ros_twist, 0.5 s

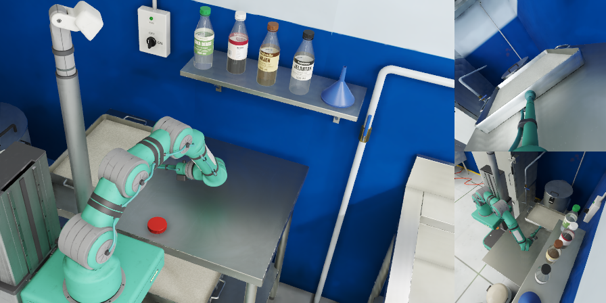R -107 581 26, -97 2 -26, 13 89 -44, 40. Camera 664 -753 1365, -24 73 -64, 93 36 6

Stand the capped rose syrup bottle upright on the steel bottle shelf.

twist: {linear: {x: -0.015, y: 0.000, z: -0.001}, angular: {x: 0.00, y: 0.00, z: 0.00}}
gripper: {position: 0.000}
